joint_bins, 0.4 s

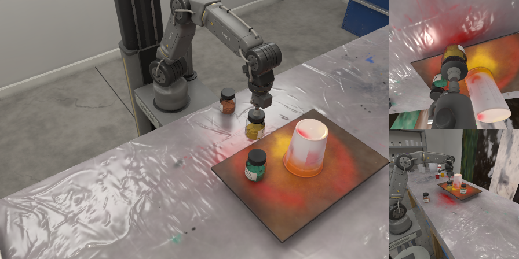R joints -18 18 -16 80 5 82 2, 543 50 1082, -1 0 -100, 0 100 0, 0. Torso joints 401. Base. Camera 1139 -510 1812, -62 35 -70, 53 85 -4

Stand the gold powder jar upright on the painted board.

138 164 130 84 136 136 124 0 128 128 128 128
